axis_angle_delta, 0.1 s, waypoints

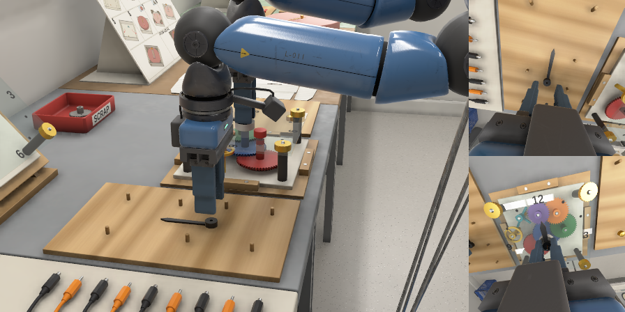R 433 -27 93, 0 0 -100, -1 -100 0, 17. L 434 208 53, 0 0 -100, 0 -100 0, 34. Base. Camera 231 913 440, 21 -89 -40, -97 -22 -1

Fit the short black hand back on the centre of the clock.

right position: 0.0 0.0 0.0; rotation: 0.49 0.23 0.84 0.2; gripper: 3.4
left position: 0.0 0.0 -0.5; rotation: 0.20 0.13 -0.97 0.5
base: 0.0 0.0 0.0
